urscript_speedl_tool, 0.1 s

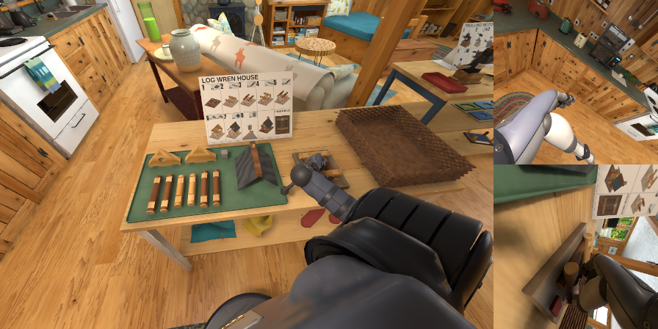R 300 583 451, 81 59 5, -12 9 99, 11, tips 15 29 124, 15 65 125, 7 45 63, -10 42 56, -22 42 51. L -578 115 17, -46 45 76, 74 -28 61, 96, tips 15 12 123, 21 -106 124, 4 -106 125, -13 -107 122, -28 -104 102. Base. Head -36 48. Camera 622, -1 76 65, 100 1 0

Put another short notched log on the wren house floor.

speedl(in_tool([0.005, 0.003, 0.003, 0.00, 0.00, 0.00]), a=5) # right
rq_move(255) # right
set_thumb([0.000, 0.000, 0.000]) # right
set_index([0.000, 0.000, 0.000]) # right
set_middle([0.000, 0.000, 0.000]) # right
set_ring([0.000, 0.000, 0.000]) # right
set_little([0.000, 0.000, 0.000]) # right
speedl(in_tool([0.000, 0.000, 0.000, 0.00, 0.00, 0.00]), a=5) # left
rq_move(0) # left
set_thumb([0.000, 0.000, 0.000]) # left
set_index([0.000, 0.000, 0.000]) # left
set_middle([0.000, 0.000, 0.000]) # left
set_ring([0.000, 0.000, 0.000]) # left
set_little([0.000, 0.000, 0.000]) # left
set_base([0.000, 0.000, 0.00])
set_head([0.00, 0.00])
